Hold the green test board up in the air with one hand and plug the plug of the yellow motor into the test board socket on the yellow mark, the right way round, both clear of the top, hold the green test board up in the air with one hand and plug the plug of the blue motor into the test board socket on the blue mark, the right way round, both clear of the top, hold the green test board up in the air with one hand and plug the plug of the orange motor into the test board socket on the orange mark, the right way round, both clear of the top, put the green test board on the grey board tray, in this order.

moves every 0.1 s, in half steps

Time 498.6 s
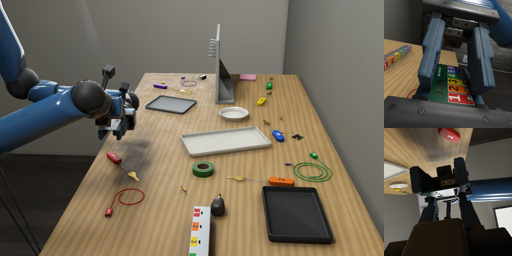C524 R445610513505553584400500506044e366597446 L444617495494500400400500506037e370598549

hold
hold
hold
hold
hold
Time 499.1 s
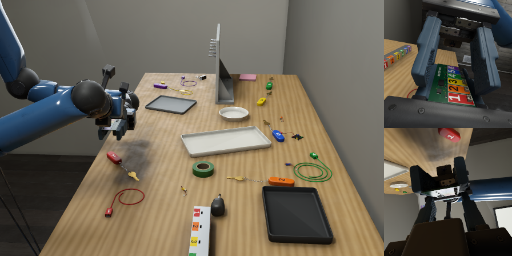C524 R445610513505553584400500506048e366597446 L444617495494500400400500506037e370598549

R499494494
R498486489
R497478473498498496500
R497472456496496492500
R498472437492492484500
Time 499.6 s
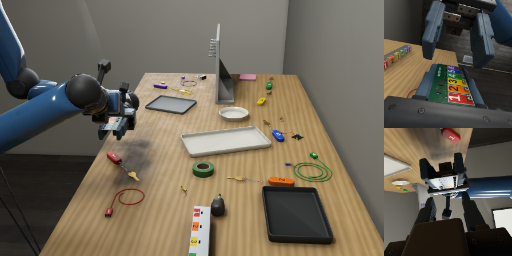C524 R445604505506555583400505504048e366597445 L444617495494500400400500506037e370598549

R501478427486486478461
R509492433482480470500
R520508448476474461500
R531524471471468455500
R540534489467464454500
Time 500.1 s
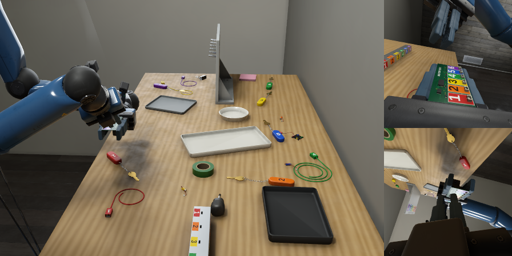C524 R450606491509569572410537476007e370596443 L444617495494500400400500506037e370598549

R543540502465460453500
R545540506464456454500
R548540505463454456500
R546540504463452459500
R545540503462450463500
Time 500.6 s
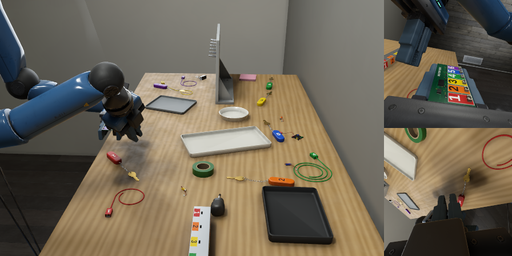C524 R463618493515585551451551429007e379592447 L444617495494500400400500506037e370598549

R546540504461450465500
R546540504459448468500
R545538503459446471500
R545538503460444476500
R545538503461444479500
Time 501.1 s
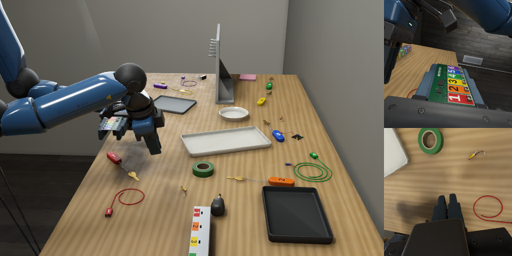C524 R476629494519595525508524403007e388586454 L444617495494500400400500506037e370598549

R540532502463450483500
R533526502468458487500
R523518502477470491500
R516512502486482495500
R507506500492490497500
